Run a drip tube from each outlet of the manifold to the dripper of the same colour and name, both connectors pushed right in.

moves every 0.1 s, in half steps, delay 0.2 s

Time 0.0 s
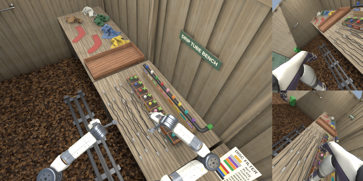C552 R526768380500600500450500587096t515488623i521606624m504606625r487607622l472604602e599762322 L436769371500600500550500413096t515512623i521394624m504394625r487393622l472396602e388743296

hold
R500496500e500496500 L500496500
R500486500e500486500 L500486500e500486500
R500474500e500474500 L500474500e500474500
R500462500e499466504 L500462500e500462500
R500450500e494466513 L500450500e502454499
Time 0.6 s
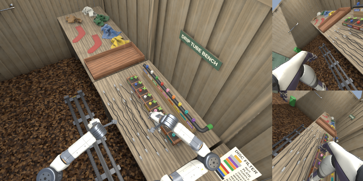C552 R526766380500600500450500587096t515488623i521606624m504606625r487607622l472604602e599761322 L436766371500600500550500413096t515512623i521394624m504394625r487393622l472396602e388741296

R498446501e487478525 L500446500e502452499
R500450500e487482525 L500450500e502454499
R500454500e494470513 L500454500e500456500
R500460500e503450495 L500460500e500458500
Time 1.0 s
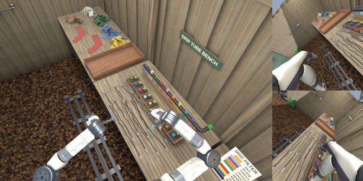C552 R526756380500600500450500587096t515488623i521606624m504606625r487607622l472604602e597755325 L436756371500600500550500413096t515512623i521394624m504394625r487393622l472396602e389732296

R500460500e503452495 L499460498e500460500
R500458500e497464505 L499458498e500460500
R500460500e501458497 L500460500e500460500
R500462500e501458497 L501462502e500460500
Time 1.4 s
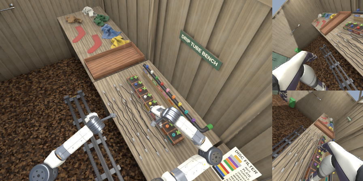C552 R526747380500600500450500587096t515488623i521606624m504606625r487607622l472604602e597747325 L436747371500600500550500413096t515512623i521394624m504394625r487393622l472396602e389724296

R500460500e501458497 L501462502e500460500
R498460501e500458500 L500460500e500460500
R500460500e500460500 L500460500e500460500
R500460500e500460500 L500462500e500460500
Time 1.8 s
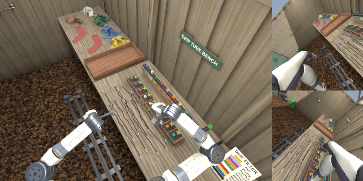C552 R526738380500600500450500587096t515488623i521606624m504606625r487607622l472604602e597739326 L436739371500600500550500413096t515512623i521394624m504394625r487393622l472396602e389715296

R500464500e506446487 L500466500e498462501
R500476500e514434470 L500476500e496468501
R500488500e512458477 L499488498
hold
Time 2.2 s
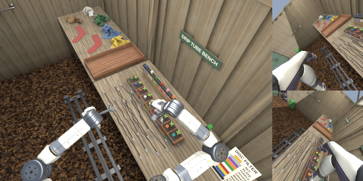C552 R526731380500600500450500587096t515488623i521606624m504606625r487607622l472604602e597729325 L436732371500600500550500413096t515512623i521394624m504394625r487393622l472396602e389707296

hold
hold
hold
hold
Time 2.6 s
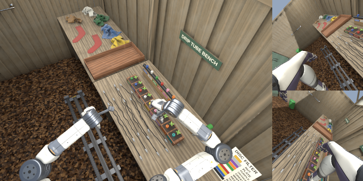C552 R526730380500600500450500587096t515488623i521606624m504606625r487607622l472604602e599724322 L436731371500600500550500413096t515512623i521394624m504394625r487393622l472396602e388705296

B502500497
B505500491
B509500484
B513500477
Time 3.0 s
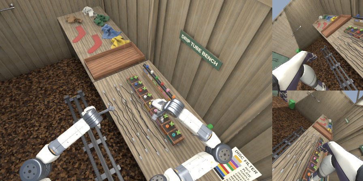C552 R526730380500600500451500587096t515488623i521606624m504606625r487607622l472604602e599724322 L437731372500600500550500413096t515512623i521394624m504394625r487393622l472396602e388705296

B518501471
B523501464
B527501457
B531503451
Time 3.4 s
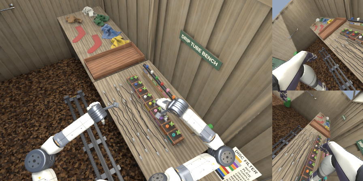C552 R533730382500600500457500590096t515488623i521606624m504606625r487607622l472604602e601724319 L443731380500600500543500410096t515512623i521394624m504394625r487393622l472396602e389705307

B536505445
B541507441
B544509436
B549512430
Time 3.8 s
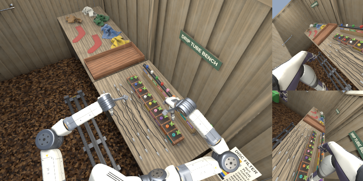C552 R546730385500600500471500596096t515488623i521606624m504606625r487607622l472604602e604724313 L457731396500600500530500404096t515512623i521394624m504394625r487393622l472396602e393705330

B552516426
B555520423
B557524419
B559529417
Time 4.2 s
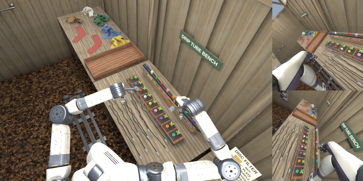C552 R561730386500600500491500600096t515488623i521606624m504606625r487607622l472604602e603724304 L475731415500600500509500400096t515512623i521394624m504394625r487393622l472396602e399705363

B558534415
B557538414
B557542412
B555547412
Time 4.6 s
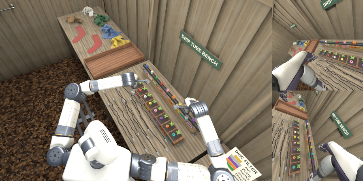C552 R571730383500600500515500599096t515488623i521606624m504606625r487607622l472604602e593724293 L495731432500600500485500401096t515512623i521394624m504394625r487393622l472396602e409705399

B550550413
B547552413
B542552415
B537553417
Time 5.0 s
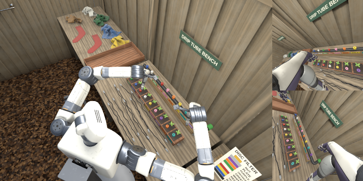C552 R574730376500600500540500592096t515488623i521606624m504606625r487607622l472604602e573724283 L513731442499600500460500408096t515512623i521394624m504394625r487393622l472396602e422705432

B532553418
B527553421
B522551425
B518547430
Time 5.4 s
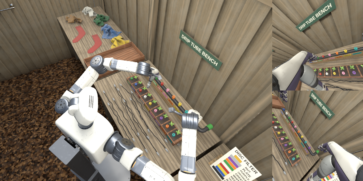C552 R569730364500600500561500579096t515488623i521606624m504606625r487607622l472604602e546724275 L526731443499600500439500421096t515512623i521394624m504394625r487393622l472396602e436705456

B514543434
B511540438
B508536444
L502500498 B505532449
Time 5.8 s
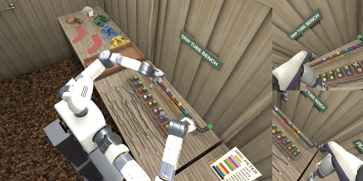C552 R558730352500600500576500565096t515488623i521606624m504606625r487607622l472604602e518724269 L532731438500600500425500434096t515512623i521394624m504394625r487393622l472396602e448705470

B503527455
B502522462
B502518469
B501514476
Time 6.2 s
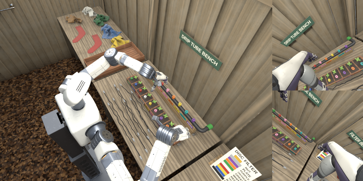C552 R548730342500600500584500554096t515488623i521606624m504606625r487607622l472604602e495724267 L535731431500600500416500446096t515512623i521394624m504394625r487393622l472396602e457705475

B500510483
B500506489
hold
hold
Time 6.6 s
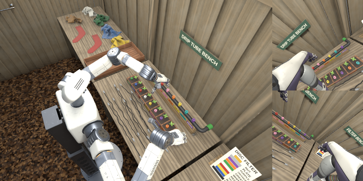C552 R543730337500600500588500548096t515488623i521606624m504606625r487607622l472604602e484724266 L536731427500600500413500452096t515512623i521394624m504394625r487393622l472396602e461705476

hold
hold
hold
hold
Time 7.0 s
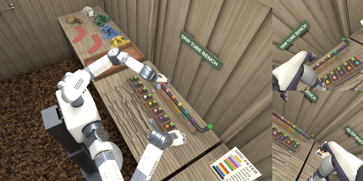C552 R543730337500600500588500548096t515488623i521606624m504606625r487607622l472604602e483724265 L536731427500600500412500452096t515512623i521394624m504394625r487393622l472396602e462705476

E503500
E520501
E550501
E586502
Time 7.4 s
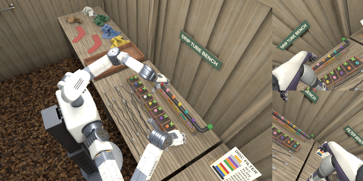C552 R542730337500600500588500548096t515488623i521606624m504606625r487607622l472604602e483724265 L536731427500600500412500452096t515512623i521394624m504394625r487393622l472396602e462705476

E615503
E630504
E628504
E609503
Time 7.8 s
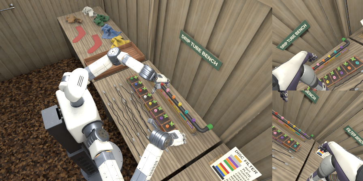C552 R543730337500600500588500548096t515488623i521606624m504606625r487607622l472604602e483724265 L536731427500600500412500452096t515512623i521394624m504394625r487393622l472396602e462705476

E575502
hold
hold
hold
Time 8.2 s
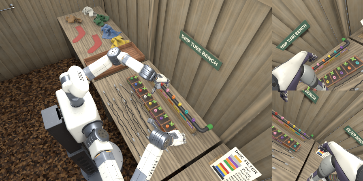C552 R543730337500600500588500548096t515488623i521606624m504606625r487607622l472604602e483724265 L536731427500600500412500452096t515512623i521394624m504394625r487393622l472396602e462705476

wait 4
Lm500502500
Li498500500m500519499r500511501l500502501
Li496500500m500544485r500542494l502524507
Li495500500m502555462r502563467l506554496
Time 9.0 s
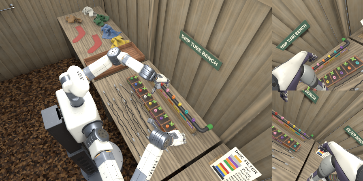C552 R543730337500600500588500548096t515488623i521606624m504606625r487607622l472604602e483724265 L536731427500600500412500452096t515512623i521394624m504394625r487393622l472396602e462705476

Lm502541456r503551448l507561468
Li498500500m502517469r502523457l505539455
Lm501504487l501511465
Lm500501494l500499484
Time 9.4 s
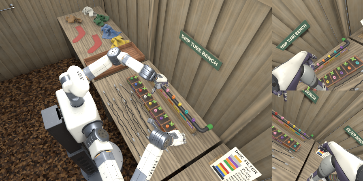C552 R543730337500600500588500548096t515488623i521606624m504606625r487607622l472604602e483724265 L536731427500600500412500452073t515512623i516395624m505452591r489457591l477450597e462705476

Lm500500496r500500498
Rm500498500 Lm500500497r500500498l500499497
Ri498500500m500481499r500489501l500498501 Lr500500498l501500498
Ri496500500m500456485r500458494l502476507 Lr500500498
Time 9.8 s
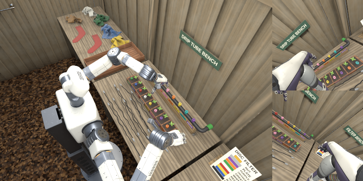C552 R543730337500600500588500548096t515488623i521606624m504606625r487607622l472604602e483724265 L536731427500600500412500452072t515512623i515394624m506456576r490460570l478461561e462705476

Ri495500500m502445462r502437467l506446496 Lr500500498
Rm502459456r503449448l507439468
Ri498500500m502482469l505461455
Rl501489465 Lr500499499
